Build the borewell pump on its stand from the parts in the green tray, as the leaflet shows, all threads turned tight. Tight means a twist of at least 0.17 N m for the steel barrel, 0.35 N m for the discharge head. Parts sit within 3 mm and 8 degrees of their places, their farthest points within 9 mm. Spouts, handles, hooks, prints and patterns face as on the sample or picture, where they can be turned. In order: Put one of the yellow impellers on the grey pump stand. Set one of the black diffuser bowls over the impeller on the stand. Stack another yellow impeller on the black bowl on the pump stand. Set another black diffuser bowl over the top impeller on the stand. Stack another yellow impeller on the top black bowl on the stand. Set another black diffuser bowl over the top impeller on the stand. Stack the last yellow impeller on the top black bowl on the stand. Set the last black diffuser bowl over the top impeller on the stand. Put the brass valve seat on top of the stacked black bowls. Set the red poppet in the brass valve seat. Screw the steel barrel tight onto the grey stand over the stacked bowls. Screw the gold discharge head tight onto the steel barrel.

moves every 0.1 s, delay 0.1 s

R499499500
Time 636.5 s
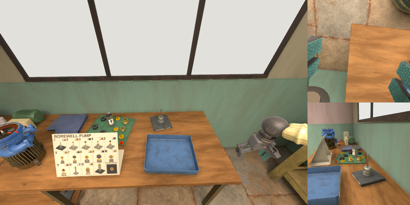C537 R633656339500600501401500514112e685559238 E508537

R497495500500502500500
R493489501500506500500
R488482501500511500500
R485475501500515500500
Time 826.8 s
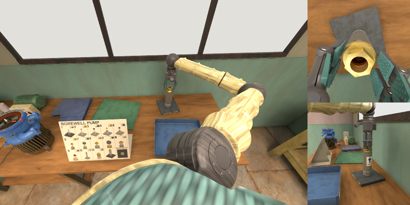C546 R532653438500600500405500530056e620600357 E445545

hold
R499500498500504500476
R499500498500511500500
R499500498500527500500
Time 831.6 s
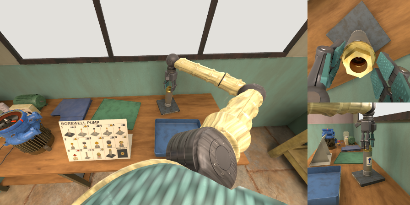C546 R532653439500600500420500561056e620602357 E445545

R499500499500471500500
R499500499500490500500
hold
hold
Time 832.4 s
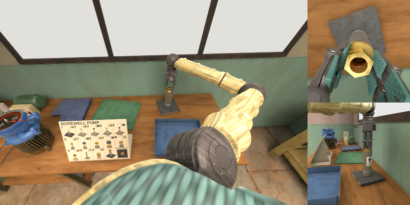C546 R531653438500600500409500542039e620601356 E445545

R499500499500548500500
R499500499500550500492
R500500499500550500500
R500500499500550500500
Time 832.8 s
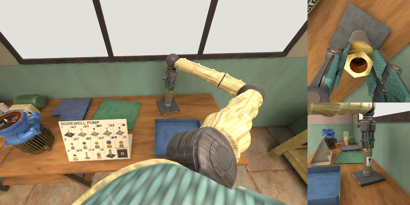C546 R531653438500600500461500592039e620602356 E445545

R500500499500550500500e497509500
R499500499500550500500
R499500499500549500500
R499500498500549500500
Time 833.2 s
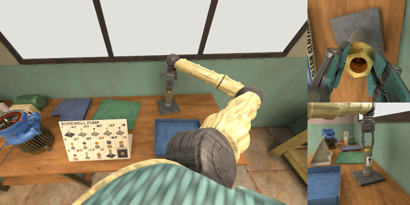C546 R531654438500600500536500593039e619606356 E445545

R499500498500550500500
R500500498500550500500
R499500498500550500500
R499500498500550500500
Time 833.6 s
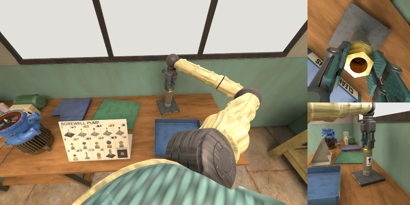C546 R531654438500600501591500542039e619608355 E445545

R499500498500550500500
R499500498499549500500
R499500498499549500500e496509501
R499500498500550500500
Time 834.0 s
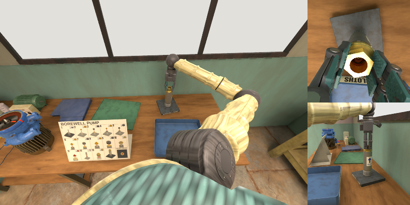C546 R531654438500600501595500468039e618610355 E445545

R499500498500550500500
R499500498500549500500
R499500498500550500500
R498500499500544500517e495510501
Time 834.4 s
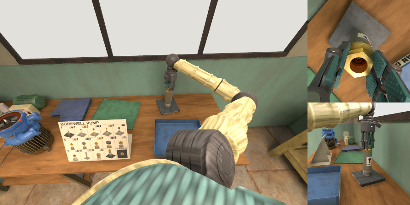C546 R531654437500600500546500411039e617614354 E445545

R498500499500517500500
R499500499500486500500
R500500499500465500500
R499500499500454500500
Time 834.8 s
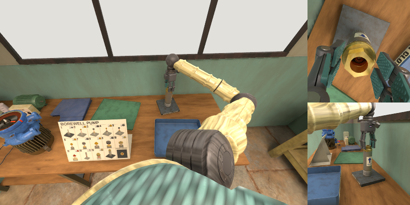C546 R531654437500600500537500407056e616615354 E445545

R499500499500450500500
R500500499500450500500
R500500499500450500500
R499501499500450500500
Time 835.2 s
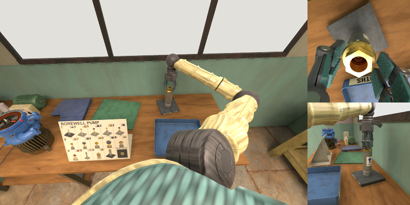C546 R531653438500600500591500458056e618611355 E445545

R499501500500449500500e500495502
R499500500500450500500
R500500499499450500500
R500501499499450500500
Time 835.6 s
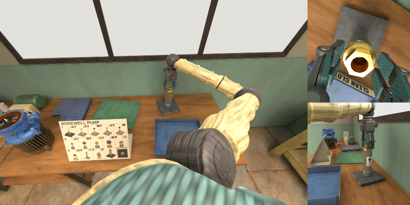C546 R532653439500600500594500534056e619608356 E445545

R500501500500449500500
R500501499500449500500
R499500499500450501500
R499500499500450501500
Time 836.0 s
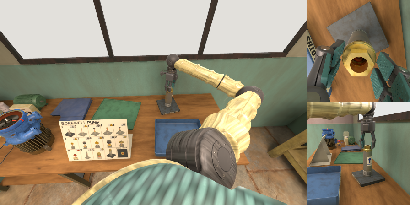C546 R532654439500600500543500590056e620605357 E445545

R499500499500450500500
R499500499500449500500
R499500499500449500500
R500500499500450500500
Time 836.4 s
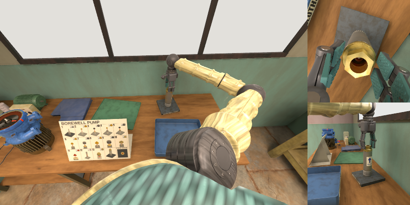C546 R532654439500600500467500594056e620602357 E445545

R500500498500450500500
R499500498500450500500
R498500499500454500500
R499500499500471500500
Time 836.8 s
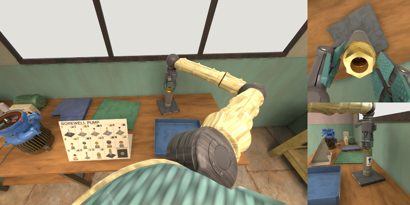C546 R532654439500600500411500545056e620600357 E445545

R499500498500490500500
hold
R499499499500500500500
hold
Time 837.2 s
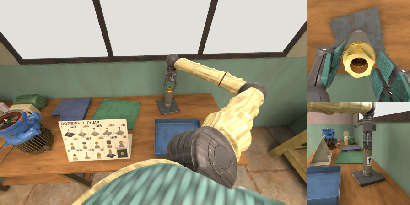C546 R531654438500600500404500529056e620600357 E445545

R499500498500500500476
R499500498
R499500499500505500500
R498500499500523500500
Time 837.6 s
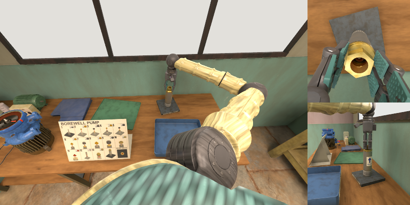C546 R531653438500600500405500530039e620600356 E445545

R499500499500541500500e497507501
R499501499500549500500
R499501499500551500492
R499501499500550500500
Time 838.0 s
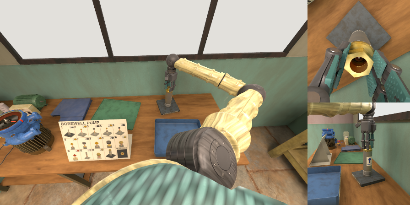C546 R531654438500600500440500580039e620602356 E445545

R499501499500551500500
R499500499500551499500
R499500499500550499500
R499500499500551500500
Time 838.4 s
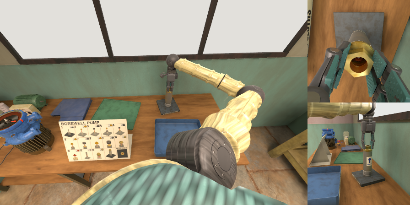C546 R531654438500600500514500599039e620604356 E445545

R499500499500549500500
R499500499500540500500
R499500499500532500500
R499500499500528500500
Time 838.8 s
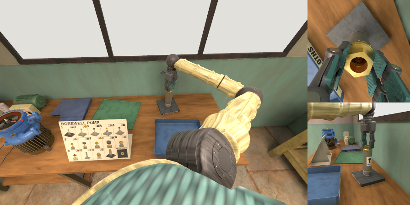C546 R531654438500600500572500569039e619606356 E445545

R499500499500528500500e497506501
R499500499500528500500
R499501499500528500500
R499501499500528500500
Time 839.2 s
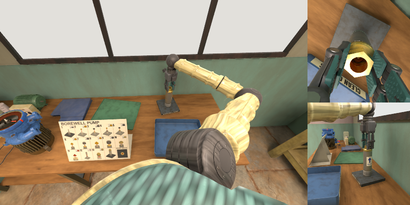C546 R531654438500600500594500534039e619608356 E445545

R499500499500527500500
R499500499500517500500
R499500499500507500500
hold
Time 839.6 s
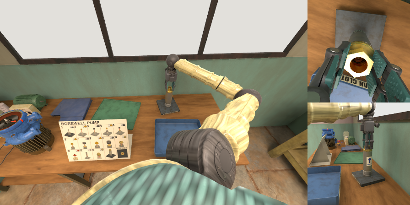C546 R532654438500600500600500507039e619609356 E445545

R500500499500500500500
hold
hold
hold
hold
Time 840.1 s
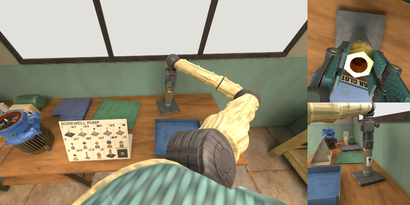C546 R532654439500600500600500506039e619609356 E445545

R500500499500510500500
R500500499500519500500
R500500499500516500500
hold
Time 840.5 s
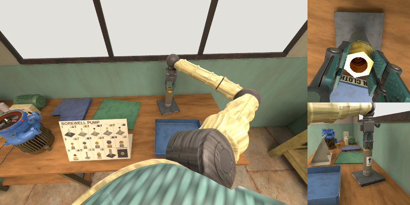C546 R532654439500600500600500494039e619609356 E445545

hold
R500500499500504500517
hold
hold
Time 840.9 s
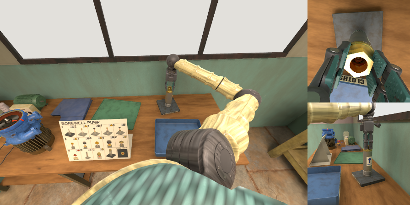C546 R532654439500600500599500490039e619609356 E445545

R499500499
R499499499
R499491499
R499480499500500500540
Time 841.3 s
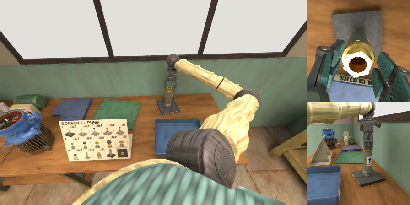C546 R532654439500600500599500487056e619610356 E445545

R499468499500500499540
R498461498500500499540
R498458498500500500536
R499461498e497488507
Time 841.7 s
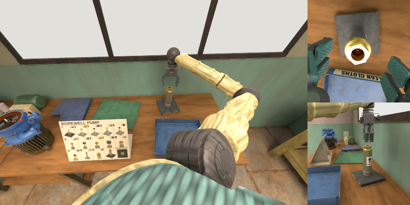C546 R532641439500600501599500487099e618608357 E445545

R499469499e500482506
R498479499
R498490499
hold
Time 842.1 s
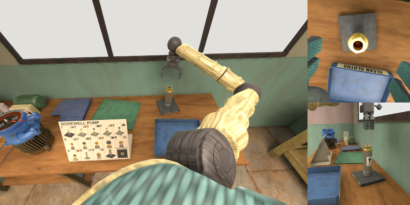C546 R532627438500600500599500487112e617602359 E445545

hold
hold
hold
hold
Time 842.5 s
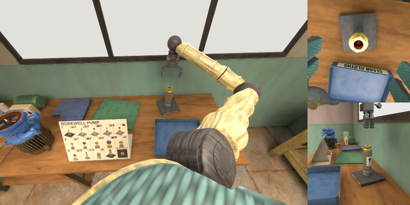C546 R532626438500600500599500487112e617602360 E445545

hold
hold
hold
hold
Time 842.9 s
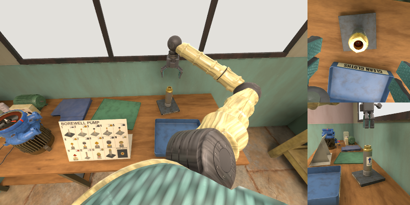C546 R532626439500600500599500487112e617602360 E445545

done
